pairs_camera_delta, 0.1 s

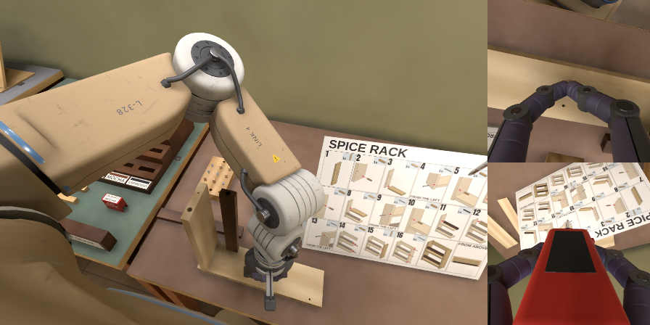R 349 -42 272, 12 49 86, -80 -47 38, 34, tips 0 -26 145, 0 25 146. L 48 261 534, 0 67 74, -100 -2 1, 0, tips 0 4 144, 0 -5 146. Base. Camera 618, 0 -67 -74

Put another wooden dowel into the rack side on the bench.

R: position x=+0 y=-1 z=+0 grip=-15 thumb thumb_x=+0 thumb_y=+40 thumb_z=-20 index index_x=+0 index_y=-52 index_z=-35 | L: position x=-1 y=-5 z=-2 rotation rx=+0.2 ry=-0.1 rz=-0.1 thumb thumb_x=+0 thumb_y=-2 thumb_z=+0 index index_x=+0 index_y=+3 index_z=-2 | base forward=+0 left=+0 turn_left=+0.0
